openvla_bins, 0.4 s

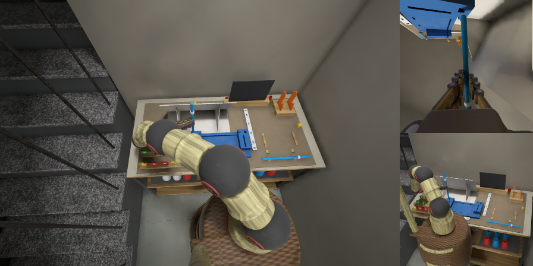R -52 -63 959, 91 -36 20, -41 -81 43, 13. Base. Camera 1034, 0 -48 -88

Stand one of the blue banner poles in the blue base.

130 131 133 126 128 128 19 128 128 128
